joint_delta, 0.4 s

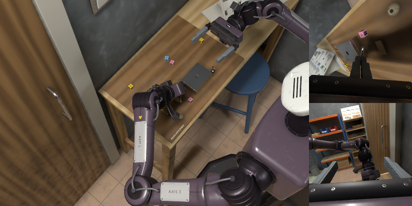R joints 10 54 7 123 -56 37 -112, 427 -120 311, 14 99 -7, 98 -15 -11, 110. L joints 57 34 -63 98 -63 0 -73, 470 -46 73, -1 -70 -71, 55 59 -59, 2. Torso joints 691. Base. Camera 110 508 1361, 28 -31 -91, -77 -64 -2

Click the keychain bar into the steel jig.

L475443544484466451846498 B500500500
